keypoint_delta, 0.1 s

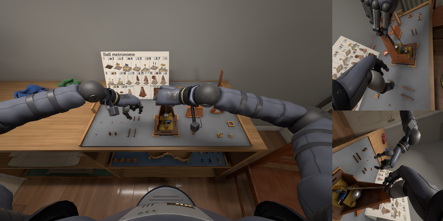R -17 376 364, -20 76 62, -98 -21 -5, 0, tips 15 41 124, 23 54 125, 5 54 125, -10 43 56, -22 42 51. L -151 443 345, 0 100 0, -76 0 -65, 22, tips 15 -21 125, 15 -73 126, 6 -44 74, -10 -40 66, -22 -39 60. Base. Head 0 50. Camera 1409, 0 77 64, 100 0 0

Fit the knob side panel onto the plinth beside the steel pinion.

R500501501501500500501500500t499498500i501502500m501501500r500500500l501499501 L500499500504501503497501498t500499500i500500500m500500500r500500499l500500500 E501500
